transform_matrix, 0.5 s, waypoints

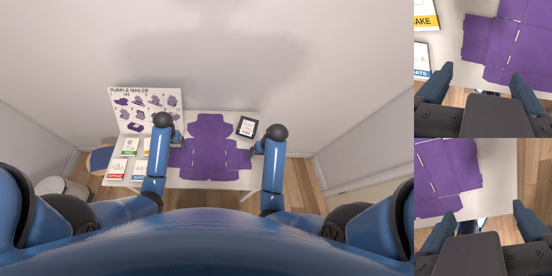R 422 -253 967, 0 0 -100, 0 -100 0, 94. L 469 189 965, 0 0 -100, 0 -100 0, 94. Base. Camera 101 6 1699, 50 1 -87, 3 -100 0
right matrix: 1.000 0.001 -0.002 0.422 0.001 -1.000 -0.002 -0.253 -0.002 0.002 -1.000 0.967; gripper: 0.094
left matrix: 1.000 0.000 -0.002 0.469 0.000 -1.000 -0.002 0.189 -0.002 0.002 -1.000 0.965; gripper: 0.094
base: 0.000 0.000 0.000

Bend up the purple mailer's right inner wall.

right matrix: 1.000 0.001 0.000 0.439 0.001 -1.000 0.000 -0.261 0.000 0.000 -1.000 0.932; gripper: 0.054
left matrix: 1.000 0.000 0.000 0.470 0.000 -1.000 0.000 0.212 0.000 0.000 -1.000 0.933; gripper: 0.054
base: 0.000 0.000 -0.001
